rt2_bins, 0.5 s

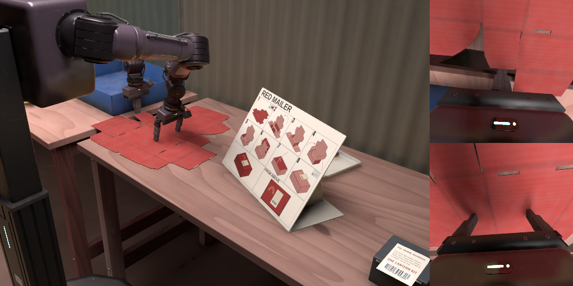R 505 10 17, 0 26 -97, -100 0 0, 110. L 559 251 31, 0 1 -100, -100 1 0, 0. Base. Camera -518 -1087 724, 69 57 -45, 64 -77 1

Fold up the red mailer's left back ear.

0 128 128 128 128 128 128 0 128 132 132 128 128 128 254 128 128 128
